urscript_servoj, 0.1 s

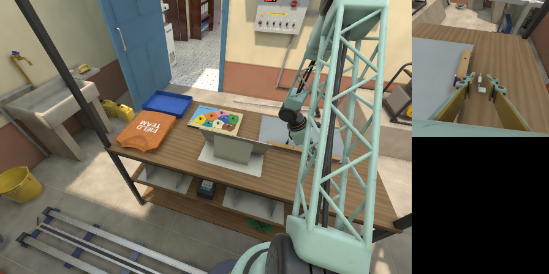R joints 35 53 116 -77 41 -16, 455 -566 63, -38 -52 -77, -81 59 0, 32. Torso joints 224. Base. Camera 57 186 826, 67 -21 -71, -30 -95 0
servoj([0.6161, 0.9263, 2.0298, -1.3401, 0.7179, -0.2784])
rq_move(209)
set_torso([0.224])
set_base([0.000, 0.000, 0.0000])

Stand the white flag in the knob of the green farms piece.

servoj([0.6232, 0.9377, 2.0273, -1.3557, 0.7145, -0.2668])
rq_move(228)
